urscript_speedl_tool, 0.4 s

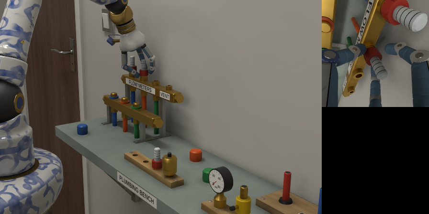R -58 340 1615, 32 92 22, 83 -39 39, 37, tips 0 -26 147, 23 14 146, -23 13 146. Base. Camera 541, 0 28 96, 100 0 0

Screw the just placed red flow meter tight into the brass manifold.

speedl(in_tool([0.000, -0.005, 0.007, -0.01, 0.00, 0.31]), a=5)
rq_move(205)
set_thumb([0.000, -0.006, 0.000])
set_index([-0.010, -0.006, 0.000])
set_middle([0.005, -0.001, 0.000])
set_base([0.000, 0.000, 0.000])
